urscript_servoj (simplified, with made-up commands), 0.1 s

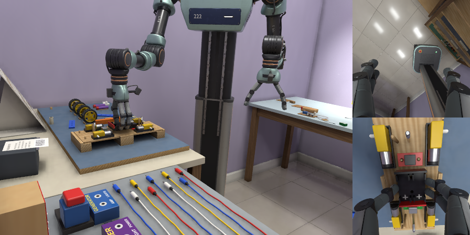R joints 20 3 75 3 -96 -50, 526 -262 80, 0 0 -100, 65 76 0, 52, tips 0 -34 146, 12 35 147, -12 35 146. L joints -28 8 137 8 -108 96, 257 254 147, 0 0 -100, 0 -100 0, 126, tips 0 75 145, 12 -74 147, -12 -74 147. Torso joints 934. Base. Camera 1413 192 379, -93 -25 -27, -27 96 4
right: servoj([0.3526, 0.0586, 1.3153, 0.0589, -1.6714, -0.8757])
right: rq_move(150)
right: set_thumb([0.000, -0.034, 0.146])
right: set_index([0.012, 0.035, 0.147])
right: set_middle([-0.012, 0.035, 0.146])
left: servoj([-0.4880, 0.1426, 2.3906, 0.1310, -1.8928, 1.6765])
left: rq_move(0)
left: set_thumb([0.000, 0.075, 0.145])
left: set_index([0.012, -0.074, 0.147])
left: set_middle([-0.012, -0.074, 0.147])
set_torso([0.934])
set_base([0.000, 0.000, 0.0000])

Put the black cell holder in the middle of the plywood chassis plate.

right: servoj([0.3677, 0.0644, 1.2709, 0.0667, -1.6514, -0.8798])
right: rq_move(180)
right: set_thumb([0.000, -0.030, 0.145])
right: set_index([0.012, 0.032, 0.146])
right: set_middle([-0.012, 0.031, 0.146])
left: servoj([-0.4877, 0.1417, 2.3904, 0.1300, -1.8930, 1.6757])
